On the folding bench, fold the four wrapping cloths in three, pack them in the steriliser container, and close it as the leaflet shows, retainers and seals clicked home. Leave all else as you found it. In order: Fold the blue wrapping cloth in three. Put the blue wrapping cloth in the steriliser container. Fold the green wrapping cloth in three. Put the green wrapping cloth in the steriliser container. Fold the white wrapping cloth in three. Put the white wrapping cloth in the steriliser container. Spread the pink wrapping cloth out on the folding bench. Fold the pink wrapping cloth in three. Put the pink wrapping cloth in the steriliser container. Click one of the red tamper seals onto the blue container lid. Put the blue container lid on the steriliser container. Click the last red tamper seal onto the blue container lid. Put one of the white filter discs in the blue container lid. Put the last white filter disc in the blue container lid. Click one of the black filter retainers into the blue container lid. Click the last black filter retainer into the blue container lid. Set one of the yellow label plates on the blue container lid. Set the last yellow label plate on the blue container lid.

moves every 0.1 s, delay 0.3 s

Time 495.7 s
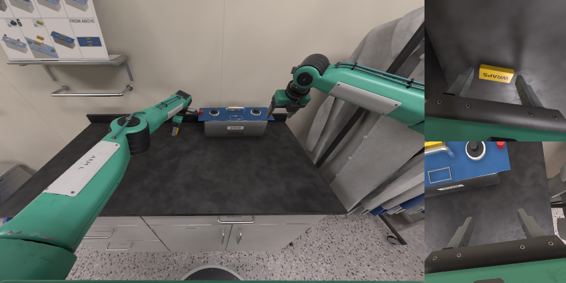C541 R568579385499592539600500502080e637543301 L441629427466594499501500400078e438566336 E500541

hold
L498499497500500500497
hold
L499499496500500500497
hold
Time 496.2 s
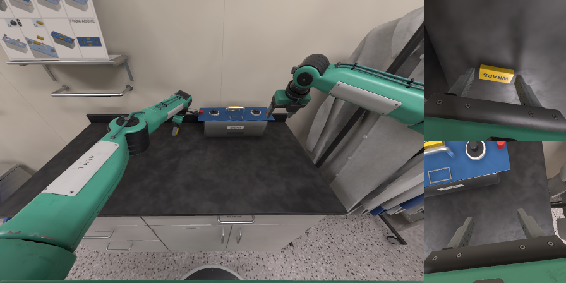C541 R568579385499592539600500502080e637543301 L441629427466594500501500400072e438566336 E500541

L499498497500500500497
hold
L499499496500500500497
hold
L498499497500500499497
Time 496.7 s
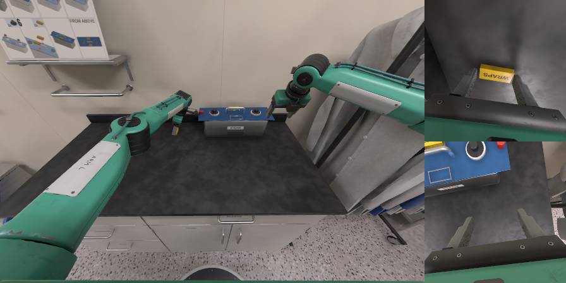C541 R568579385499592539600500502080e637543301 L442629427465594500501500400066e439566336 E500541

hold
L500499496500501500497
hold
L498499497501500500497
L498499497501499500497
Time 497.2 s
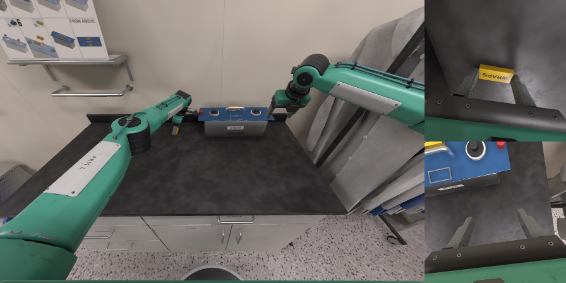C541 R568579385499592539600500502080e637543301 L442629427466594500500500400060e438566336 E500541

L498499497500500500497
L499499497500500500497
hold
hold
L499493497
